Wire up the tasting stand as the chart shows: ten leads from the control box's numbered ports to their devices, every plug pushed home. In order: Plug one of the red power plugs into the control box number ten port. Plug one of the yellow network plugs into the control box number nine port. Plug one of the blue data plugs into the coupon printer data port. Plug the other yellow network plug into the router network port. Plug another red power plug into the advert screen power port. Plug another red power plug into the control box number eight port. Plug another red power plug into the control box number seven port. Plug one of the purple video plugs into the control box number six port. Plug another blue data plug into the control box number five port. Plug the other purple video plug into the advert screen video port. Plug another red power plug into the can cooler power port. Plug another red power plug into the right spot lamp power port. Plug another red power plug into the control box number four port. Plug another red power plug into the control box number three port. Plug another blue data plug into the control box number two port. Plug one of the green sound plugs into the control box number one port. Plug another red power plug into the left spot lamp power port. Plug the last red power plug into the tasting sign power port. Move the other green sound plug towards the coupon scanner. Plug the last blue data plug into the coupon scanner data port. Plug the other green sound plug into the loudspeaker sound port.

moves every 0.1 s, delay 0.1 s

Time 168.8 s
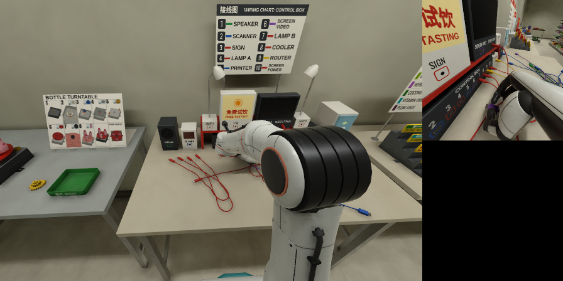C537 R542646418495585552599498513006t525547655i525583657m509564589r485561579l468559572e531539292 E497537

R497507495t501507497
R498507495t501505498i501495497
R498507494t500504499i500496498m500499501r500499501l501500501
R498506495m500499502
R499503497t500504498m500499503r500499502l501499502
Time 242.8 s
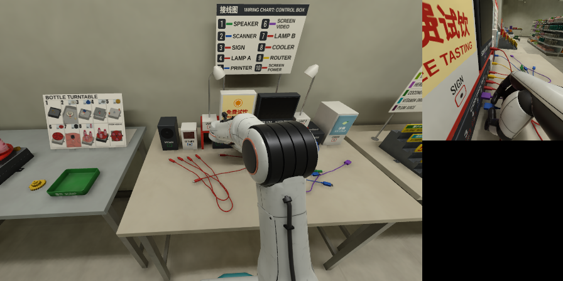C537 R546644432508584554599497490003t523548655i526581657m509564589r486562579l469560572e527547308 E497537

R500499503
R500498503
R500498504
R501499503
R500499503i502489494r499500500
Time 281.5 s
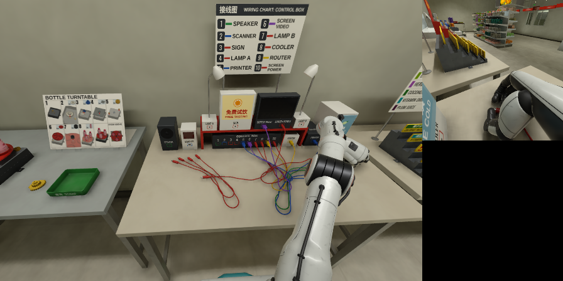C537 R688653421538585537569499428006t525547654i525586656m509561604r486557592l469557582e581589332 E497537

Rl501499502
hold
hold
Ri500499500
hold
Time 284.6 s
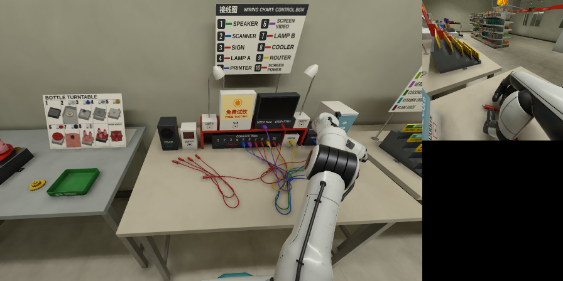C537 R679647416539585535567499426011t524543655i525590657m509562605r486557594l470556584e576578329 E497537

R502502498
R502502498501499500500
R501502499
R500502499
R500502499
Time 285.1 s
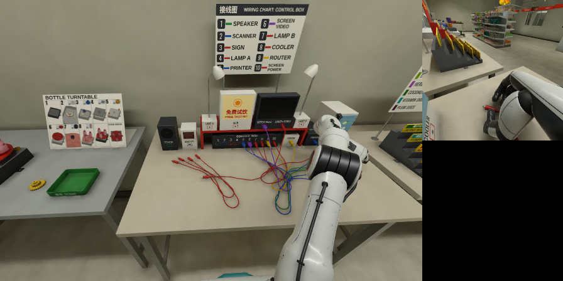C537 R681649416538585536569499428011t524543655i525590657m509562605r486557594l470556584e577577328 E497537

R500503499
R499503498
R499503499
R499502499
R499502499
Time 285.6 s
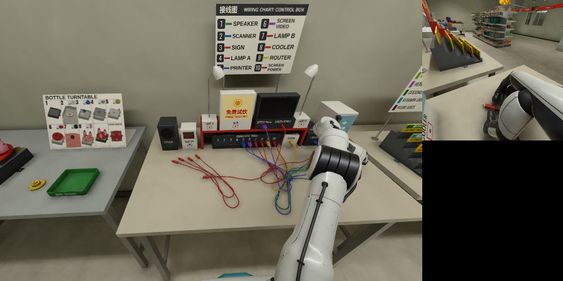C537 R681652416538585536569499428011t524543655i525590657m509562605r486557594l470556584e577578328 E497537

R500502499
R500502499
hold
R499501498
hold
R499499499
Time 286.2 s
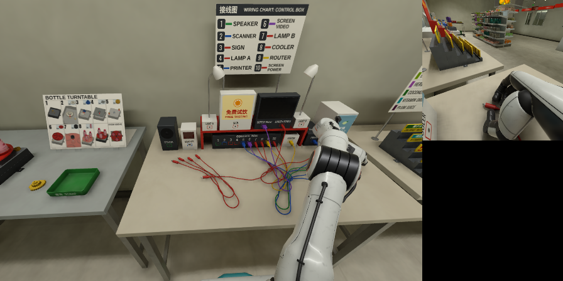C537 R681653416538585536569500428011t525544654i525590656m509562605r486557594l470556584e577578328 E497537

hold
Ri500500501
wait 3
Rt500504500i500496500
Rt500505500i500495500
Ri500495500
Rt500503500i501495500
Ri501495500
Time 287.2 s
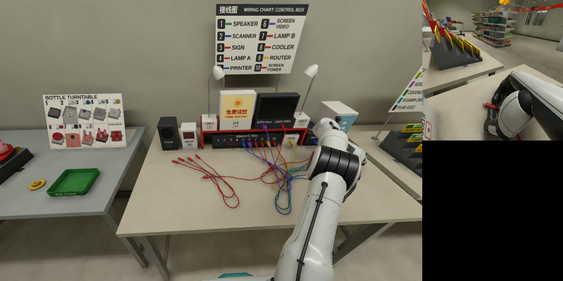C537 R681653416538585536569499428005t525548654i525585657m509562605r486557594l470556584e577578329 E497537

Rt500502500i501495500
Rt499503500i500495500
Rt499504500i500495500
Rt500500499i500499499
Rt501503498i501497497m500500498r500501498l500500499
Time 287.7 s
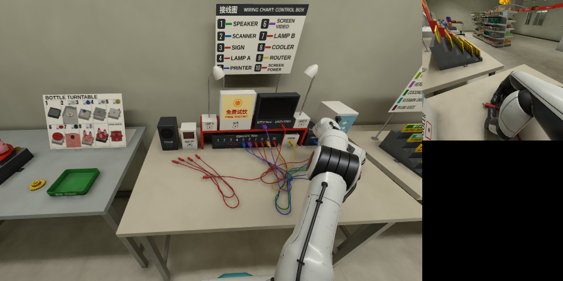C537 R681653416538585536569500428000t524550655i526579658m509562605r486557594l470556584e577578328 E497537

Rt501505497i501494496m500499495r500500496l501500496
Rt500504499i500496498r500500496l501501496
Rt500502499i500497499m500500495r500500496l501501496
Rm500500495r499500496l500501497
Rr499500496l500501497
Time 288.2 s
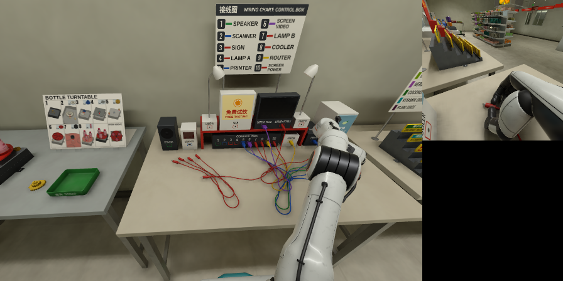C537 R681653415538585536569500428000t525550654i526578656m509561599r486557589l470557579e577578328 E497537

Rm500500496r500501496l500501497
hold
Rm500501497r500502498l500501498
hold
Rt500503499m500501499r499502498
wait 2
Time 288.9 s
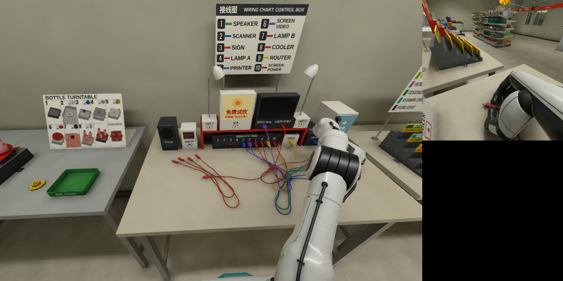C537 R681653416538585536569500428000t525550654i526578656m509562593r486559583l469559575e577578328 E497537

hold
R508495500501501499500t501504499
R518492501502500498500i501496498m500501498r500501499l501500499
R528490504501493500500t501505499i501495498r500501498l500500498
R532489508499485502500t500506498i501494497m500501497
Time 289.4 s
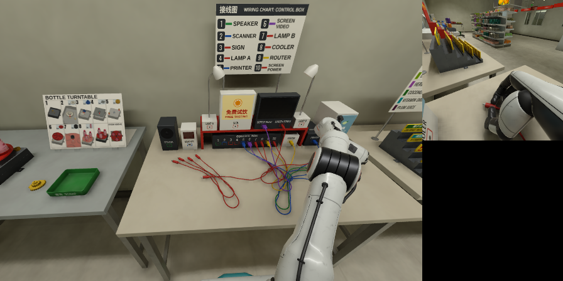C537 R684652416539584536568499427000t525550654i526578656m509562593r485560582l469559575e579581329 E497537

R532488508498485500500t500507497i501494497r500501498
R525490506500489498500t500508497i501493497l501501499
R513494504t501509496i501492496
Rt502510496i502491496
R500498500t501508496i501493496
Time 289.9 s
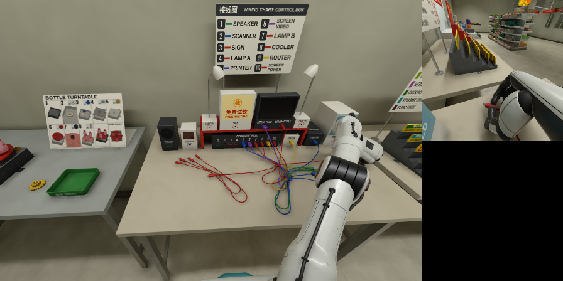C537 R698648420531586541581499442000t524551654i526578656m509564589r486561580l469560572e586587328 E497537

Rt501505498i501496498m500501499r500500499
Rt501504498i501497498
hold
hold
hold
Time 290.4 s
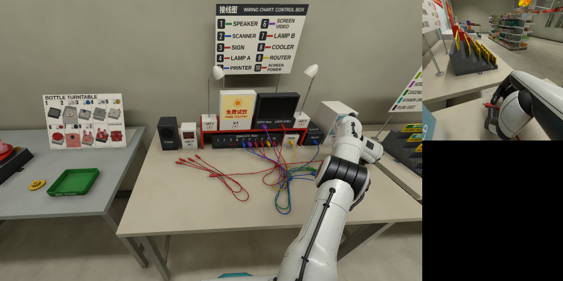C537 R699648420532585542581498442000t525551654i527578656m509565589r486561579l469560572e586587327 E497537

R490496505500498500500
R480494511499495501500
R478493513498488503500i500496498
R483495512498481504500
R486494511499478504500t500505498i500495498
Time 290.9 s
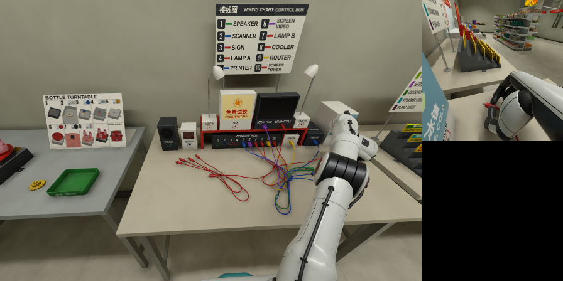C537 R692646424526586543586499450000t525551654i526578656m509565589r486561579l469560572e583583327 E497537

R485494511501477503500t500506497i501494497
R486494513502477501500t500507497i501493497
R487495515503478499500t501508497i501492496
R490497519503481497500t502509496
R495499518503487497500t502510496i502491495
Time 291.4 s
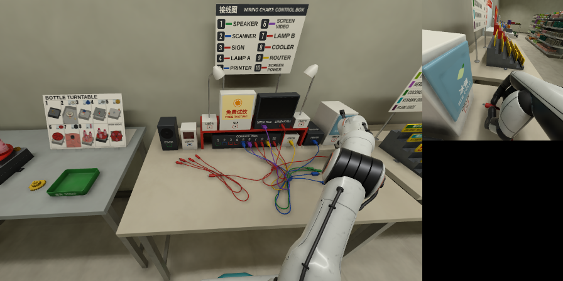C537 R683645432504587549599502489000t524551654i526578656m509565588r486561579l469560572e583575321 E497537

R498499512503493498500t501511496
hold
hold
Rt501507497i501493497
Rt501504498i501495498
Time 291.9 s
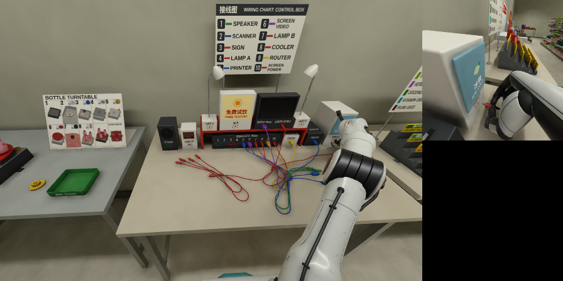C537 R681645438500586551600499502000t524552654i526578656m509565588r486561579l469560572e584576322 E497537

R499499499
hold
Ri500495498
hold
hold
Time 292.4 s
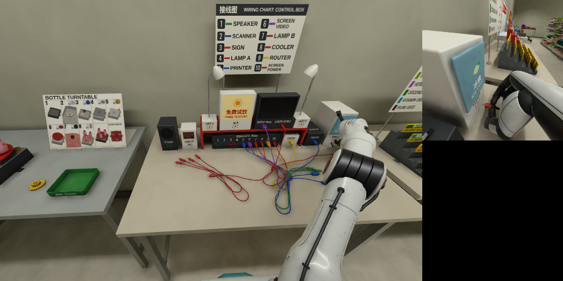C537 R681645438500586551600499502000t525551654i526578657m509565588r486561579l469560572e584576321 E497537

hold
hold
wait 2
R499498501t501506497i501494497
R498497503499499500500
R497497504t501507497i501493497
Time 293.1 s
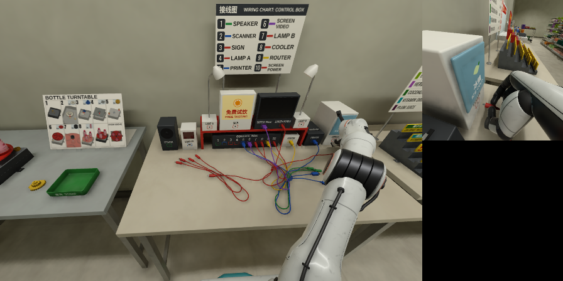C537 R681645438500586551600499502000t525551654i526578657m509565588r486561579l469560572e584576322 E497537

R498497504499499500500
R499497504
R499498504
R499499504
R499498504
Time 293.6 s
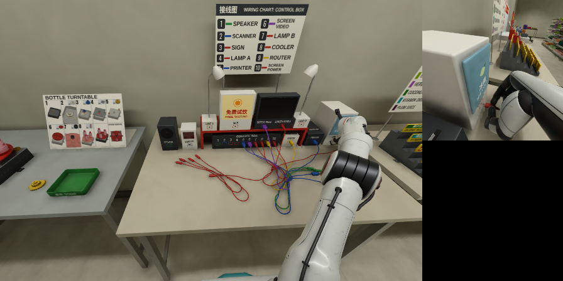C537 R681645441499587550600499503000t525551654i526578657m509565588r486561579l469560572e584579323 E497537

R499498503
R498498503
Rt501508497i501493496
Rt502509496i502492495
Rt502510496i502490495
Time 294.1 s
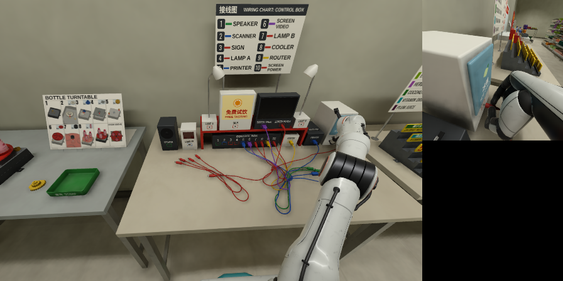C537 R681644442499587550600499503000t524551654i526578657m509565588r486561579l469560572e585581325 E497537

Rt502512495i502489494
R498499501t503515493i503486492m500499501r499500500
R498498503500501500500t504522488i505479487l500499501
R498497505501502500500t504523487i505478485
R496496507501502500500t504524487i504477485
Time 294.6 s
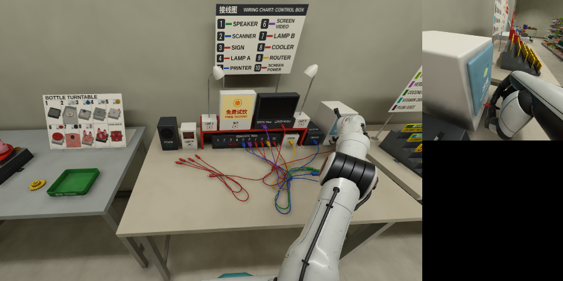C537 R681644443500587550600499502000t524552654i527578657m509564589r485561580l469559572e585581325 E497537

R496496508501502500500l501500500
R496496510
R496496511
R496497510
hold
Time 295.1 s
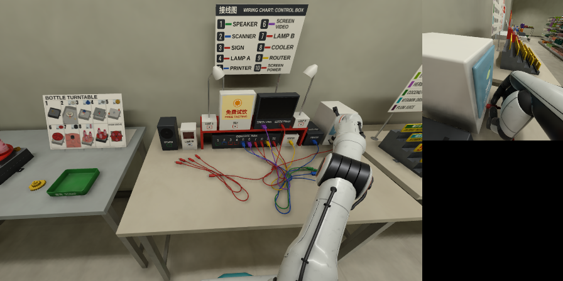C537 R681644445501586551600500499000t520553654i526578658m509564589r485561580l469559573e585584327 E497537

hold
R496498509
R496498510
R496498511
R496498511
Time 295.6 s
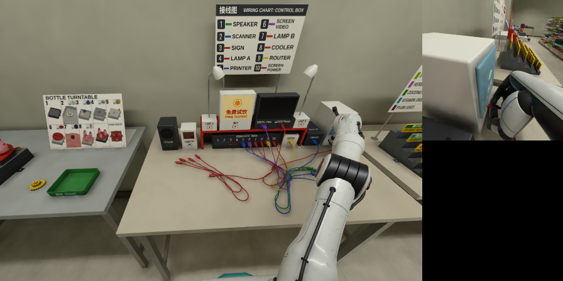C537 R681644446501586551600500499000t519553654i526578658m509564589r485561580l469559573e585585328 E497537

hold
hold
R498498503t506517492i504482489
R498499499t502506498i501493497
R498499498t500499500i500501500l500500501
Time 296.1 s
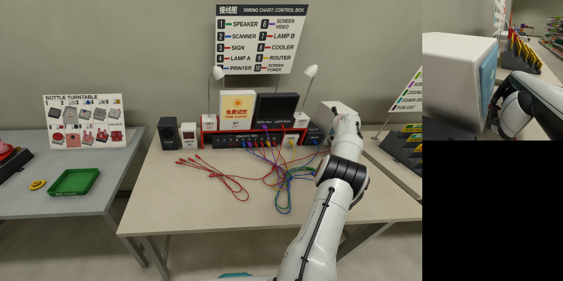C537 R681644446501586551600500499000t519553654i526578658m509564589r485561580l469559573e585585328 E497537

Rt500498500l500500501
Rt500497500i500502500l501500500
Rt500497500i500502500l501500500
Rt500495500i499507499m500499502r500499502l501499501
Rt503494500i499511499m500499508r500500505l501497504
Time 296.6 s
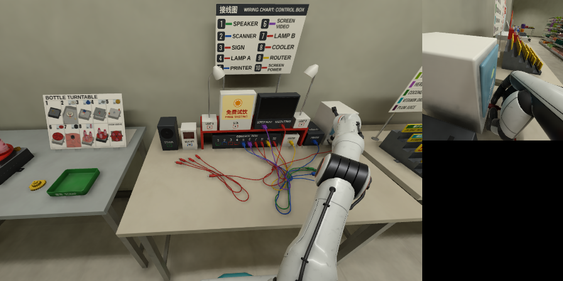C537 R681644446501586551600499499001t520550654i526580658m509564589r485561580l469559573e585584327 E497537

R500499499t504496501i499508499m500499508r500497508l501497505
Ri500502500m499500509r500499504l501498507
R500497498m499500508r501496506
R501491493500501501500t501500500m500500507r501498505l501500505
R502485488m500500503
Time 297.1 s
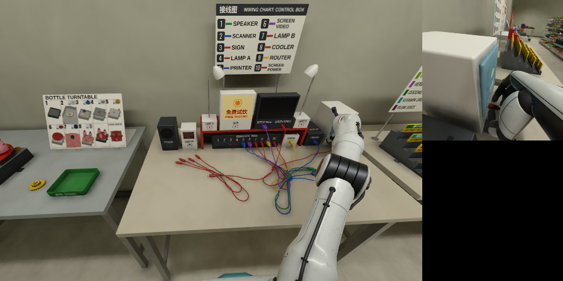C537 R681645446501586551600499499010t523544655i525590657m509562601r486558588l469555581e585584327 E497537

R502484482501499500500m500500502r500500503l501500503
R501488478501496500500r499501502
R501488477501495500500l500500501
R501489478502496501500
R500493486
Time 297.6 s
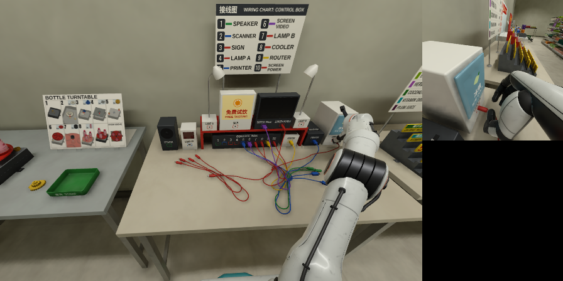C537 R682639438499586552600500502010t524544655i525589657m509562605r486557593l470555585e584574320 E497537

hold
hold
hold
R490497482498502501500
R479496465496505503500
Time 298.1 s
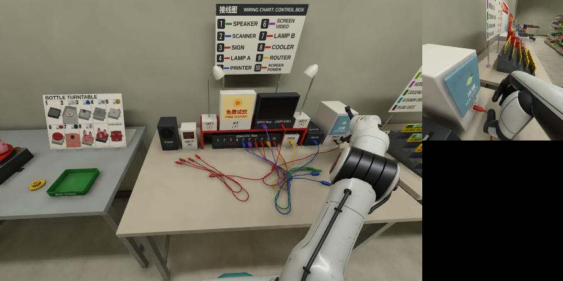C537 R682637434497585553600501505010t524544655i525589657m509562605r486557593l469555585e584571317 E497537

R470494456496508504500
R464498456496511504500
R458501459496511503500
R454501462496510502500
R452503465497509501500
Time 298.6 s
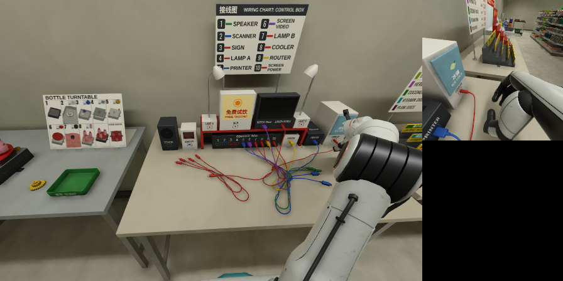C537 R666636412500587549599506489010t524544655i525589657m509562605r486557593l469555585e570552304 E497537

R451504466498508500500
R449505466498507499500
R450505467499505498500
R450508468500504498500
R450511469500503498500
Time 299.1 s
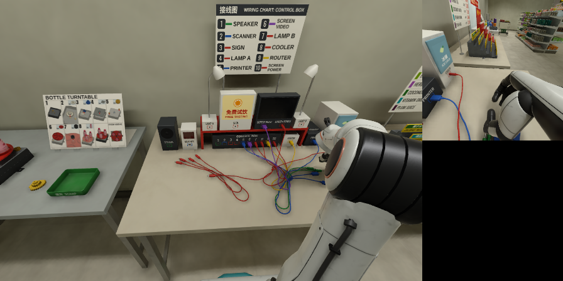C537 R643638396509587548597503476010t524544655i525589657m509562605r486557593l469555585e552540289 E497537

R450515471501501497500
R453517475501500498500
R460517480500498499500
R470513486
R484508492
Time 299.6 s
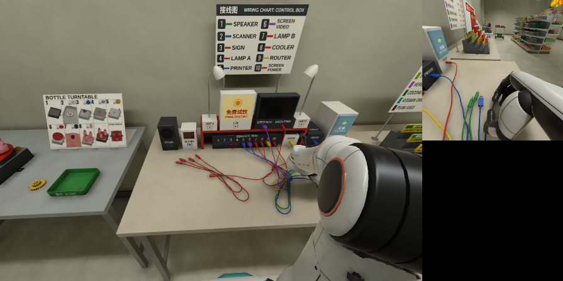C537 R616646380516585550596498473010t524544655i525589657m509562605r486557593l469555585e541535276 E497537

hold
hold
R500500500500499501500
hold
hold
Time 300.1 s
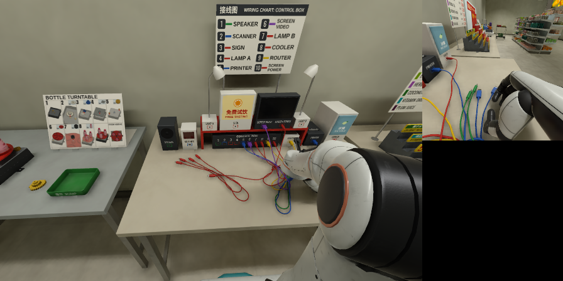C537 R612648378515585550597498474010t524544655i525589657m509562605r486557593l469555585e540535274 E497537

hold
hold
R500500499
R500501499
hold
R500500500
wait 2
R510493497501498499500t500497500i499503500
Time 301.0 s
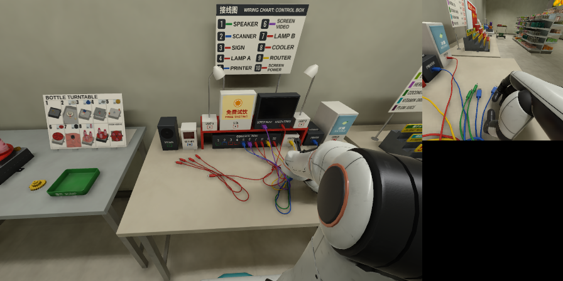C537 R612648378514585550597499475010t524544655i525589657m509562605r486557593l469555585e540535274 E497537

R519488495502495498500
R519490495501487497500
R515495496499479497500
R514497496498476497500
R513497497498476497500i500500499
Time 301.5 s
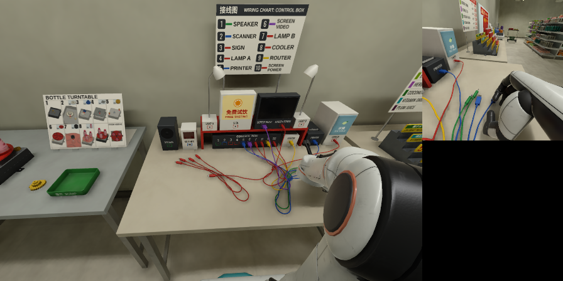C537 R619645377507585552600496494014t524541655i524592657m509562605r486557593l469555585e540535270 E497537

R512498497497476497500
R513497498497476497500
R513497499496474498500
R513497499496473498500
R512498498496474498500
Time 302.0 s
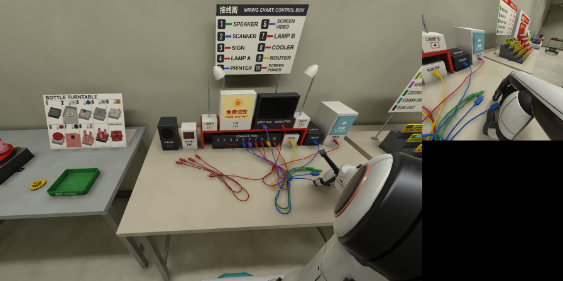C537 R625645376488589545591492540015t524541655i524592656m509562605r486557593l469555585e544535272 E497537

R512498500496473497500
R511500500495472497500
R510502500494473498500
R509506500494476499500
R508510500495480500500
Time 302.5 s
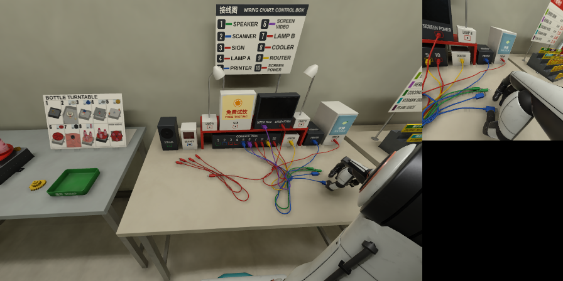C537 R631646374474593524559496580015t524541655i524592656m509562605r486557593l469555585e558539279 E497537

R505507499498489500500
hold
R499499499500500500500
R499499500500500500500
hold
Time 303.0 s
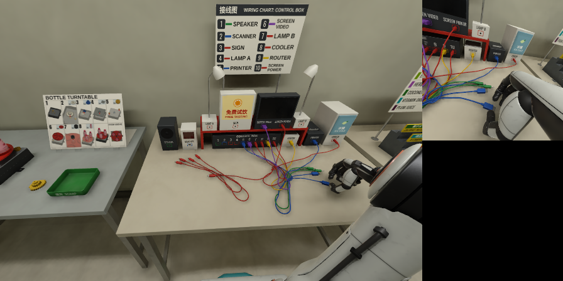C537 R633649373470595514543500590015t524541655i524592656m509562605r486557594l469555585e566542283 E497537

hold
R499497500
R499495501
R499494502
R499494502
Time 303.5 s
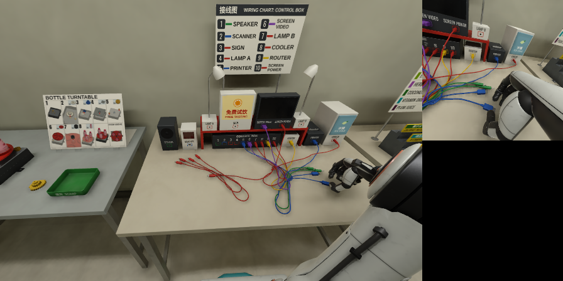C537 R633648374470594514543500590015t524541655i524592656m509562605r486557594l469555585e566542283 E497537

R499493502
R500493502
R500494502501501500500
R499494501
R498494501
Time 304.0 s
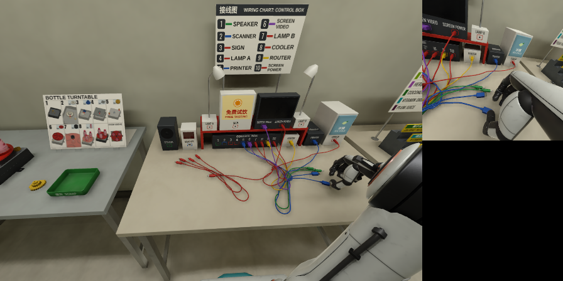C537 R633645375470594515544500590015t524541655i524592656m509562605r486557594l469555585e565541283 E497537

R499494502
R500497501
R500501500
R499504500
R499504500
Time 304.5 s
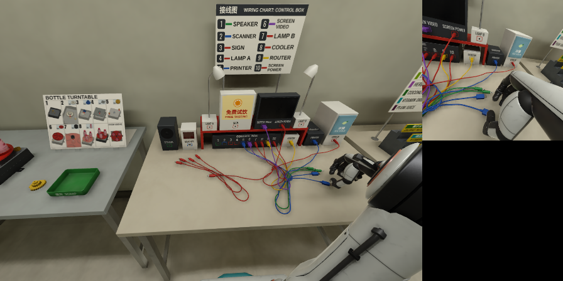C537 R633644376471594515544499590015t524541655i524592656m509562605r486557594l469555585e565541283 E497537

R499504500
R500504500
R500504500
R499504499
R499502499
